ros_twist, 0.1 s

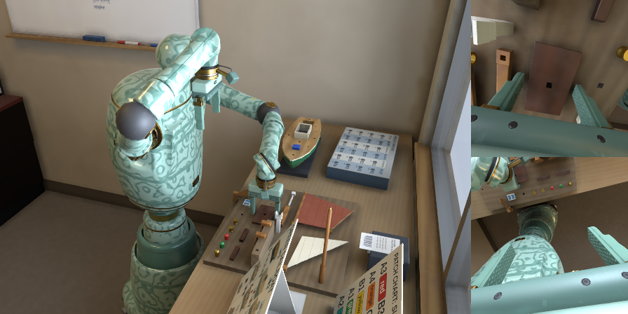R 303 -200 1278, 0 0 -100, 0 -100 0, 110. L 446 -75 877, -1 1 -100, -100 1 1, 74. Base. Camera 752 -1245 1800, -29 82 -50, 94 33 -1

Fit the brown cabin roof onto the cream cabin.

right_twist: {linear: {x: 0.000, y: 0.000, z: 0.000}, angular: {x: 0.00, y: 0.00, z: 0.00}}
right_gripper: {position: 0.110}
left_twist: {linear: {x: 0.000, y: 0.002, z: -0.004}, angular: {x: 0.00, y: 0.00, z: 0.00}}
left_gripper: {position: 0.074}
cmd_vel: {linear: {x: 0.000, y: 0.000}, angular: {z: 0.00}}
